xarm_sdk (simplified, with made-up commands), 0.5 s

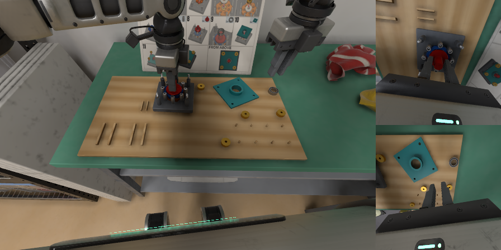R 439 -283 127, 0 0 -100, 10 -99 0, 15. L 479 -4 74, 0 0 -100, 97 -25 0, 28. Base. Head -6 56. Camera 111 -8 391, 56 -6 -83, -11 -99 0
right.set_servo_cartesian([438.7, -282.7, 127.1, -179.8, 0.0, 5.8])
right.set_gripper_position(118)
left.set_servo_cartesian([479.0, -3.7, 74.5, 179.9, 0.0, 75.6])
left.set_gripper_position(213)
base.move(0.0, 0.0, 0.0)
head.move(-6.1, 56.0)

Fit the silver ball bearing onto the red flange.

right.set_servo_cartesian([448.2, -300.2, 101.5, -179.8, -0.1, 3.6])
right.set_gripper_position(342)
left.set_servo_cartesian([478.8, -3.5, 89.8, 179.9, 0.0, 75.6])
left.set_gripper_position(209)
